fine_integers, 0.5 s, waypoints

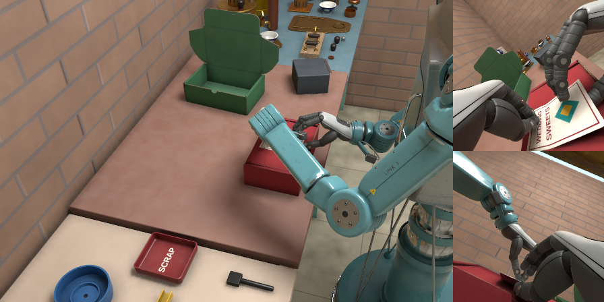R 393 -4 100, 82 34 -47, 52 -9 85, 21, tips 14 26 124, 21 62 125, 4 62 125. L 479 -5 86, 9 -25 -96, -31 91 -27, 0, tips 14 -48 121, 22 -51 125, 5 -50 124. Base. Camera 235 942 849, 28 -72 -64, -94 -33 -5
39265,-361,9972,15825,17562,12875,2071,1406,2623,12398,2134,6165,12487,419,6224,12535,47886,-488,8591,-5048,30230,-4097,0,1386,-4763,12150,2164,-5056,12522,460,-4957,12361,0,0,0

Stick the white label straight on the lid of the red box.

37689,-251,10091,15840,17590,12875,1987,1698,2697,12423,2131,6177,12487,443,6247,12533,47844,-376,8028,-5067,30302,-4000,0,1860,-7196,10831,1872,-2952,11434,464,-4128,11949,5,-19,0
